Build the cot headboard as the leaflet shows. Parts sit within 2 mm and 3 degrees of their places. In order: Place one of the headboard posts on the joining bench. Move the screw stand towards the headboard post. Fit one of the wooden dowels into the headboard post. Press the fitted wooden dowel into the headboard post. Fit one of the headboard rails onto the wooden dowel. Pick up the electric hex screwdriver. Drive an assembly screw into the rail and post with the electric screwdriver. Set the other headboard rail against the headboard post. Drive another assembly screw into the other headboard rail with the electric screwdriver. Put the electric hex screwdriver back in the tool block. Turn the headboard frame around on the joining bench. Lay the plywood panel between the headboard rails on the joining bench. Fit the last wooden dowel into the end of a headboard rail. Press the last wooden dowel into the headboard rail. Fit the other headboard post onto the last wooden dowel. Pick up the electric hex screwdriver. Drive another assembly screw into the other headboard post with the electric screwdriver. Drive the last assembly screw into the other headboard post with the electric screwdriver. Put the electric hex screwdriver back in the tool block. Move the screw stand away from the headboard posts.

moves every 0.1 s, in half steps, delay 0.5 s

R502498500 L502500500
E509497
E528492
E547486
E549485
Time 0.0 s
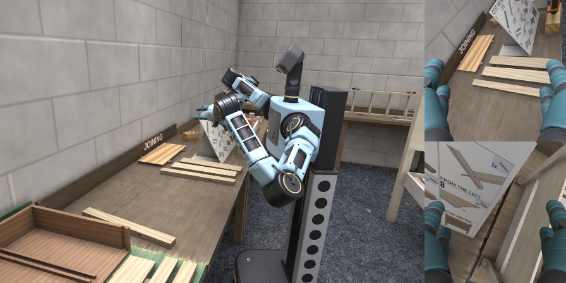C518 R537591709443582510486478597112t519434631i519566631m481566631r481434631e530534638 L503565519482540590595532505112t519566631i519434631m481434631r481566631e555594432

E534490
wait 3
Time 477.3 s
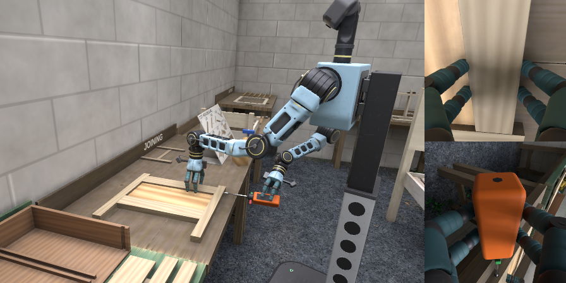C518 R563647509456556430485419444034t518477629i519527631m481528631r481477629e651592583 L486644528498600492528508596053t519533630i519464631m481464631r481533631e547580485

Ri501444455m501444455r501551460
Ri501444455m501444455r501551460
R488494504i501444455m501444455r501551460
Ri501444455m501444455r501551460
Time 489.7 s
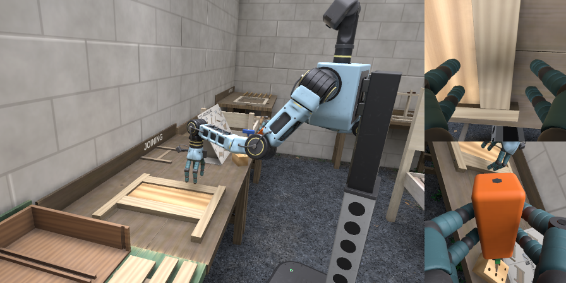C518 R567594578414542471449431551034t518476629i519527631m481527631r481477629e689581583 L486632528498600493527507596079t519547631i519452631m481453631r481547631e546580483

R488464634456554511500
R488468634457552515500
R488472634458552517500
R488474634458552520500
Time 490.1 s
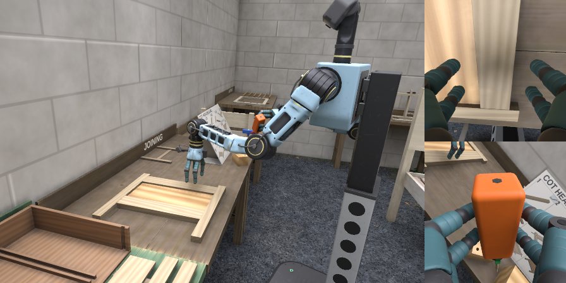C518 R564586599408537488468446578034t518476629i519527631m481527631r481477629e685584580 L486632528498600493527507596079t519547631i519452631m481453631r481547631e546580483

R488478634458550520500
R488488630459548518500
R489502617464544518500
R494530582475534513500
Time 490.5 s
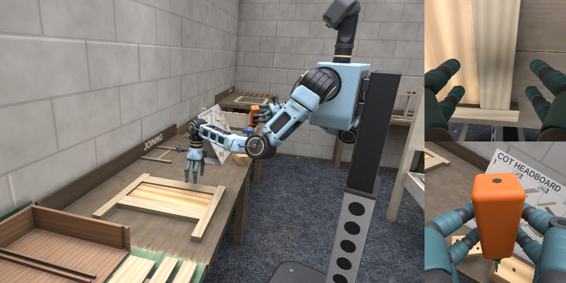C518 R562580624405531509499469595034t518476629i519527631m481527631r481477629e673589578 L486632528498600493527507596079t519547631i519452631m481453631r481547631e546580483

R499552547486520507500
R501548519
hold
hold
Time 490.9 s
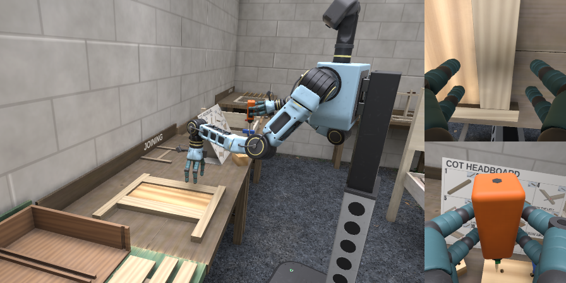C518 R560577644407526525523490597034t518476629i519527631m481527631r481477629e663591579 L486632528498600493527507596079t519547631i519452631m481453631r481547631e546580483

hold
hold
hold
hold
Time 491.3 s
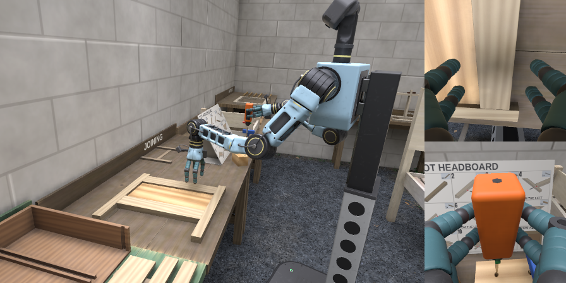C518 R559585652409524533534500594034t518476629i519527631m481527631r481477629e657592578 L486632528498600493527507596079t519547631i519452631m481453631r481547631e547580483

hold
R502496496
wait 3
R502510499
R500522500
R500530500
R502530499
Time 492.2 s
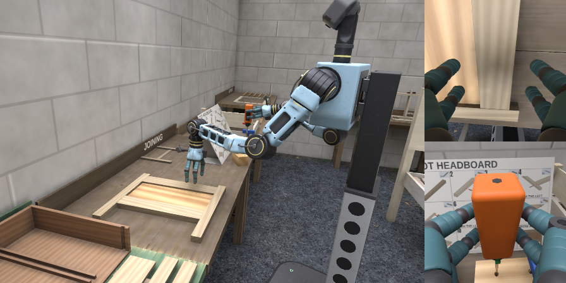C518 R559585652409525534535500594034t518476629i519527631m481527631r481477629e657592577 L486632528498600493527507596079t519547631i519452631m481453631r481547631e546580483

R502526499
R502522499
R502514499
R501508497499500498500
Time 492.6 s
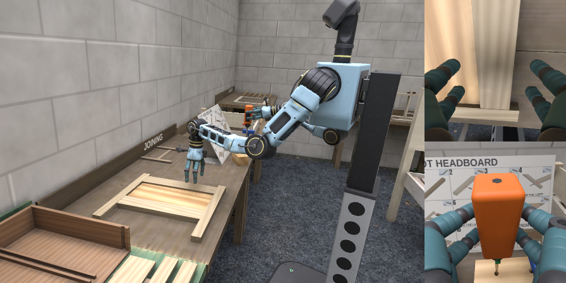C518 R559587652409525534535500594034t518476629i519527631m481527631r481477629e658592577 L486632528498600493527507596079t519547631i519452631m481453631r481547631e546580483

hold
hold
hold
R503496498
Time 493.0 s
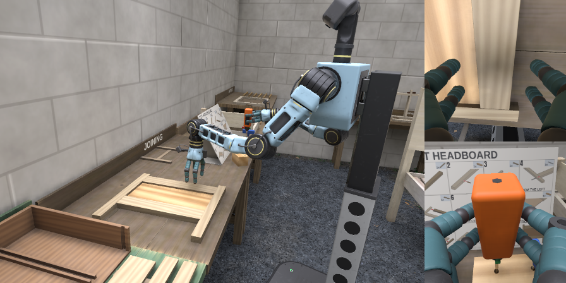C518 R559592652409524534535500594034t518476629i519527631m481527631r481477629e658592577 L486632528498600493527507596079t519547631i519452631m481453631r481547631e546580483

R503508498
R503530498
R502550499
R502562499
R503558498
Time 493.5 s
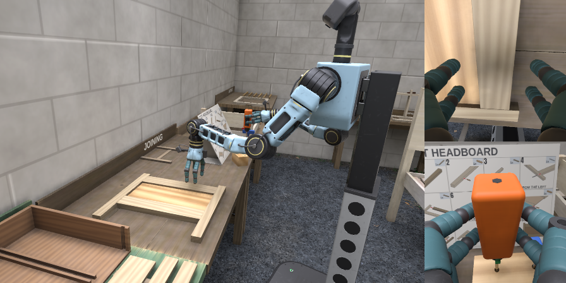C518 R559593652409525533535500594034t518476629i519527631m481527631r481477629e658592577 L486632528498600493527507596079t519547631i519452631m481453631r481547631e546580483

R503548498
R503532498
hold
hold
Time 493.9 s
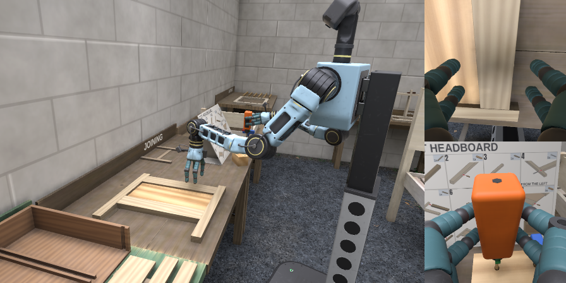C518 R559597652409525533535500594034t518476629i519527631m481527631r481477629e659592577 L486632528498600493527507596079t519547631i519452631m481453631r481547631e546580483

hold
hold
R502498499t501530486i500452470m500452469r500543473
Rt500511497i500481494m500481494r500517494
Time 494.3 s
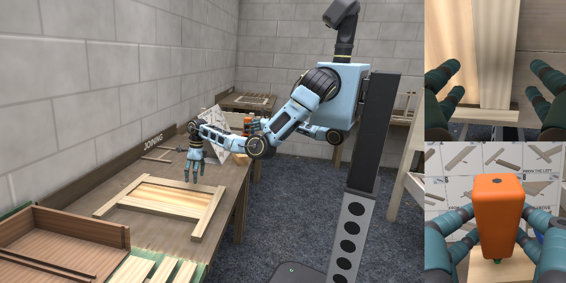C518 R559606652409525533535500594034t518476629i519527631m481527631r481477629e661592577 L486632528498600493527507596079t519547631i519452631m481453631r481547631e546580483

Rt500499500i500501500m500501500r500499500
Rt499497500i500503500m500503500r500497500
R503498498t500495500i500504500m500504500r500495500
Rt500488501i500511499m500510499r500487500
Rt501488502r500487501
Rt501492502i500506500m500506500r500491502
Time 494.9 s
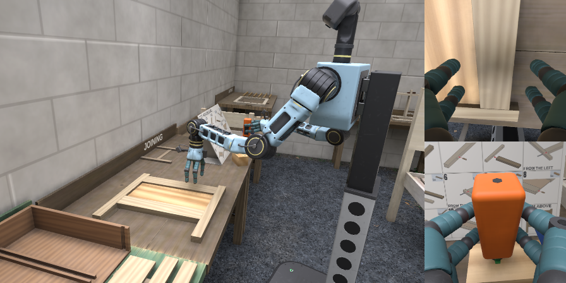C518 R559606652409525533535500594036t518476629i519528631m481528631r481476630e661592577 L486632528498600493527507596079t519547631i519452631m481453631r481547631e546580483

Rr500496501
hold
R505498497m500499500
R531498488
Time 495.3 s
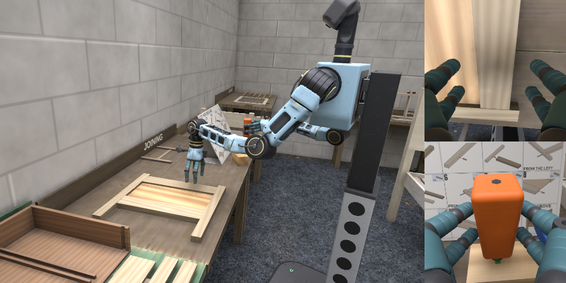C518 R559606652409525534535500594056t518465630i519537631m481537631r481466630e661592577 L486632528498600493527507596079t519547631i519452631m481453631r481547631e546580483

R559498476
R582498470
R587498467
R565498474
hold
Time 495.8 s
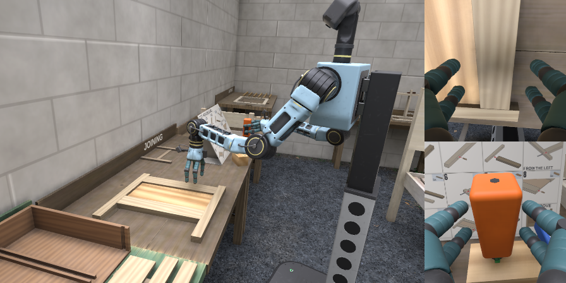C518 R559606652409525534535500594060t519462631i519538631m481539631r481462631e661592577 L486632528498600493527507596079t519547631i519452631m481453631r481547631e546580483

hold
hold
hold
hold
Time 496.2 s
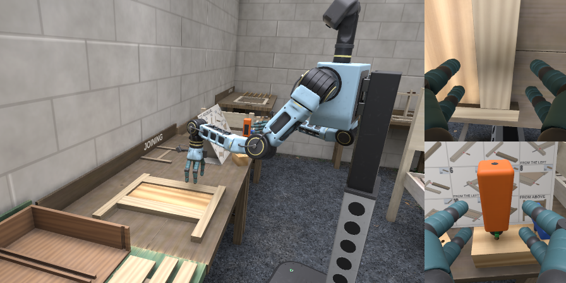C518 R571606648409526534535500594060t519462631i519538631m481538631r481462631e670590572 L486632528498600493527507596079t519547631i519452631m481453631r481547631e546580483

R542504473499492488500t500488500i500512500m500512500r500488500e533488484
R580512447500484476500t500476500i500524500m500524500r500476500e568472475
R601528425499476464500t500477500i500523500m500523500r500477500e590458469
R594542411499472457500i500516499
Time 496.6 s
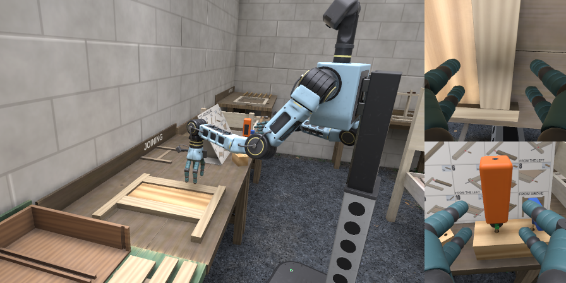C518 R574606647409525534535500594060t519462631i519538631m481538631r481462631e674589570 L486632528498600493527507596079t519547631i519452631m481453631r481547631e546580483

R548556404499470452500m500507499r500493499
R495562399498466448500
R453544397499462442500
R428518399497458436500
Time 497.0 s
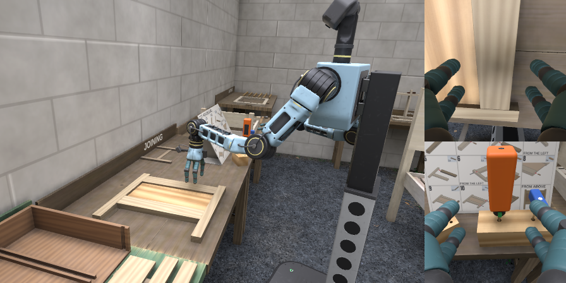C518 R581608642410532529530497595090t519446632i519552632m481552632r481448632e678587568 L486632528498600493527507596079t519547631i519452631m481453631r481547631e546580483

R415496415499458432500e402546590
R405486437499458432500
R391494469500462437500
R377506498500468444500 L502500499
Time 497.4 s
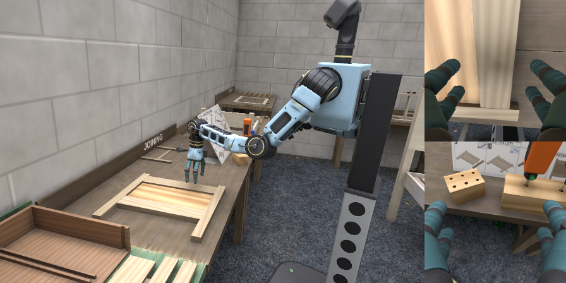C518 R586618624420559512509492599110t519437631i519563631m481562631r481438631e687583567 L486632528498600493527507596079t519547631i519452631m481453631r481547631e546580483

R368518523503474454500
R373524534502478464500
R410516528
R453508516500492490500
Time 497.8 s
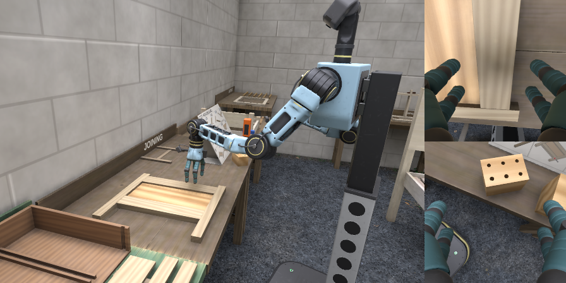C518 R573618612441581496486494599110t519437631i519563631m481562631r481437631e676588577 L486632528498600493527507596079t519547631i519452631m481453631r481547631e546580483

hold
hold
hold
hold
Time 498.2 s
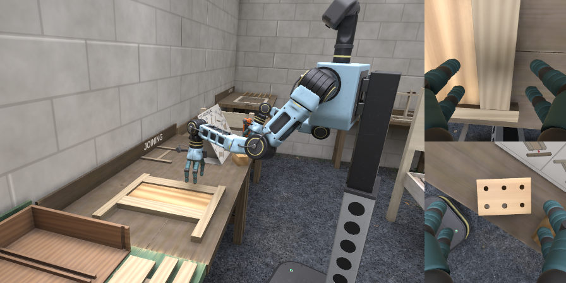C518 R553622615465593490470499595110t519437631i519563631m481563631r481437631e646589594 L486632528498600493527507596079t519547631i519452631m481453631r481547631e546580483

R492532498t500503501i500494502m500494502r500506502
R486560497t500514503i500477504m500477504r500523504
R485576496t500506501i500490502m500490502r500510502
R489576495t500517502i500473502m500473502r500527502
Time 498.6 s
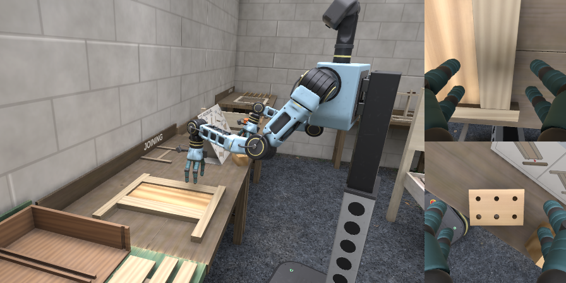C518 R549623616468594489468500595110t519437631i519563631m481563631r481437631e638586597 L486632528498600493527507596079t519547631i519452631m481453631r481547631e547580483

R495568496t500493498i500512497m500512497r500488497
R498562497m500512497r500488497
R501554497t500488497i500519496m500515496r500487496
Rt500495498m500508498r500493498
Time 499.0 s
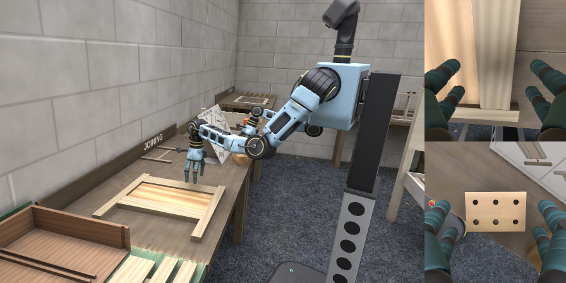C518 R548629616468594489468500595092t519444633i519552634m481552634r481448634e637587596 L486632528498600493527507596079t519547631i519452631m481453631r481547631e547580483

Rt500499499i500503499m500502499r500499499
Rr500501501
Ri500499500m500498500
hold
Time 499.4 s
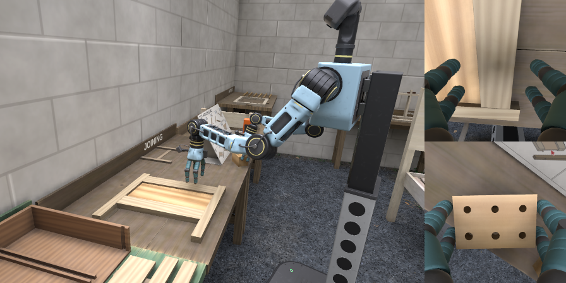C518 R547639616467594490468499595099t519441632i519557632m481558632r481442632e636587595 L486632528498600493527507596079t519547631i519452631m481453631r481547631e546580483

Rt500512500i500487500m500487500r500512500
Rt500513500m500487500
Rt500512500i500488500m500487500r500511499
Rt500497500i500495500m500495500r500504499
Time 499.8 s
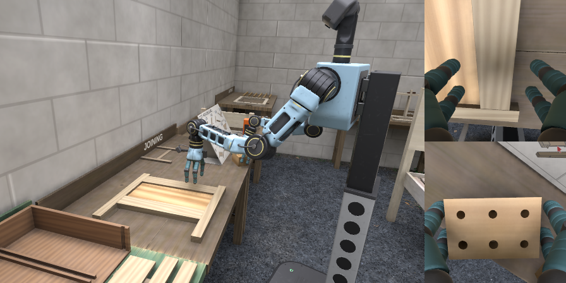C518 R546641616467594489468500595107t519439631i519562631m481562631r481438631e636587594 L486632528498600493527507596079t519547631i519452631m481453631r481547631e547580483

Rt500509501i500486501m500486501r500512501
Rt500530498i500457495m500457495r500542496
Rt500549490i500435479m500435479r500566480
Rt500552485i500429470m500429469r500571471
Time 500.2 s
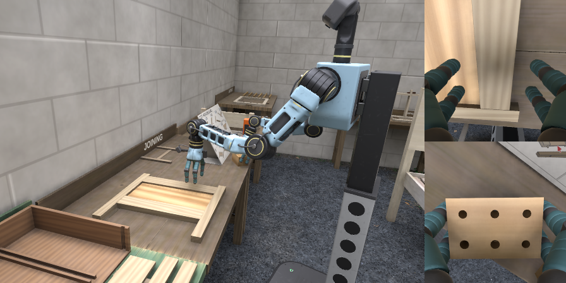C518 R546641616468594489468500595087t519448631i519552631m481552630r481448631e636587594 L486632528498600493527507596079t519547631i519452631m481453631r481547631e546580483

Rt500551486
Rt500550487m500429470r500569472
Rt499548488i500431473m500431472r500567474
Rt499547488i500432474m500432473r500566475
Rt500547489i500433475m500433475r500565476
Rt500546489i500434476r500565477
R502494499m500434476r500564478
R502484499t500545490i500434477
R503470501i500435478m500435477r500563479
R503456501
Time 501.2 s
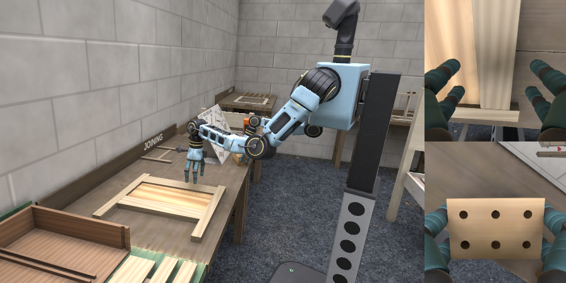C518 R546641616468594489468500595083t519451631i519550631m481550631r481451631e636587594 L486632528498600493527507596079t519547631i519452631m481453631r481547631e547580483

R502444499
R502438499
R502446499t499544491i500436479m500436478r500562480
R502464499
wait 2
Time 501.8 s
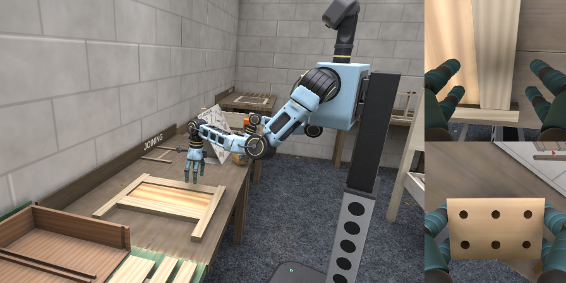C518 R546638616467594489468500595083t519451631i519550631m481550631r481451631e636587595 L486632528498600493527507596079t519547631i519452631m481453631r481547631e547580483

hold
hold
Rt500544490i500435478m500435478r500563479
R503490501e498490501 L502490499e497490502
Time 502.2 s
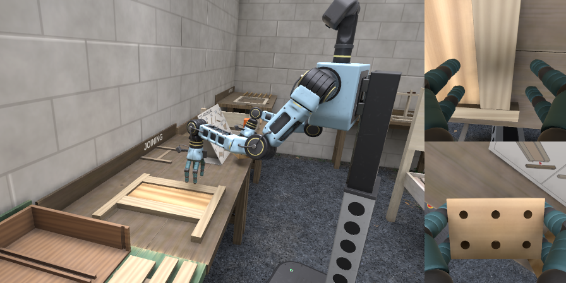C518 R546630616467594489468500595083t519451631i519550631m481550631r481451631e636586595 L486632528498600493527507596079t519547631i519452631m481453631r481547631e547580483

R503476501e498478501 L502476499e497476502
R503460501e498462501 L502460499e497460502
R502444499t500543491i500437479m500437479r500561480e497450502 L503444498e497450502
R503432498t500543492i500438481m500437480r500560482e497444502 L503434498e497444502
R502434499e497442502 L503434498e497442502
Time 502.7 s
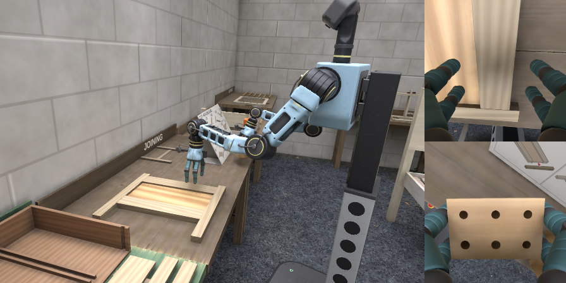C518 R546629616468594489468500595083t519451631i519550631m481550631r481451631e636586596 L486632528498600493527507596079t519547631i519452631m481453631r481547631e547580483

R502438499t500542492m500438481e496442501 L503440501e498442504
R502440499e496442501 L503442501e498442504
R502442499m500438480e497442499 L503444501e498442504
R502442499e498442501 L502442499e498442504
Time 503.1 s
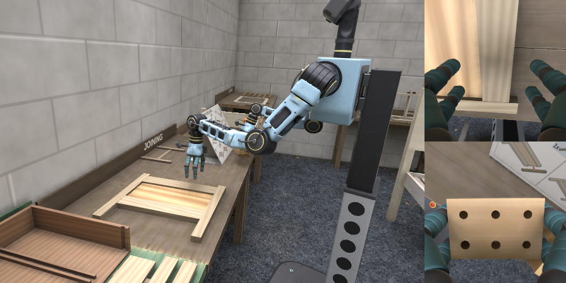C518 R546622616467594489468500595083t519451631i519550631m481550631r481451631e636582596 L486625528498600493527507596079t519547631i519452631m481453631r481547631e546576483

R503442498e498442501 L502442499e497442502
R504442499e498444501 L502442499e497442502
R504446499e497444499 L502446499e497442502
R503456501e497444499 L502456499e499444503
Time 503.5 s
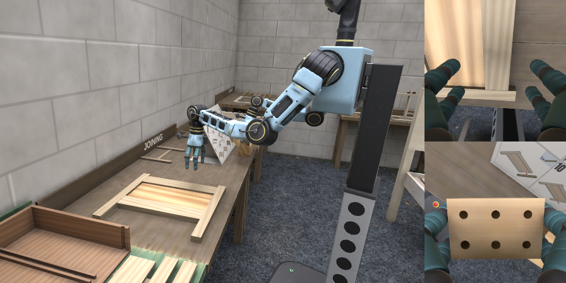C518 R546612616467594489468500595083t519451631i519550631m481550631r481451631e636573596 L486615528498600493527507596079t519547631i519452631m481453631r481547631e546566483

R502472499e497460499 L502472499e499460503
hold
hold
R502494499
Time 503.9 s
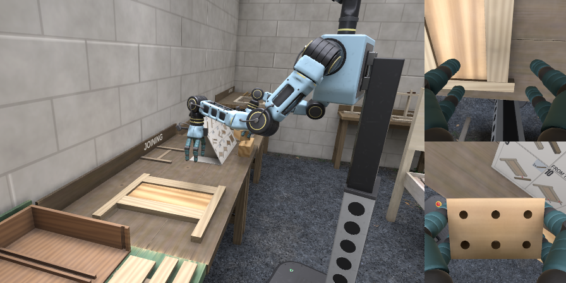C518 R546603616467594489468500595083t519451631i519550631m481550631r481451631e636564596 L486606528498600493527507596079t519547631i519452631m481453631r481547631e546557483

hold
hold
hold
R502462499
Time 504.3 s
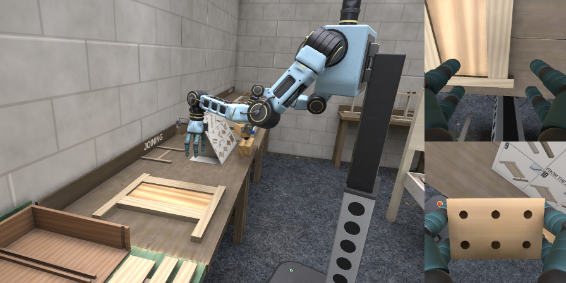C518 R546599616468594489468500595083t519451631i519550631m481550631r481451631e636557596 L486602528498600493527507596079t519547631i519452631m481453631r481547631e546550483

R502428499
R502402499500502500500
R502394499
R502390499
R502388499
R502390499
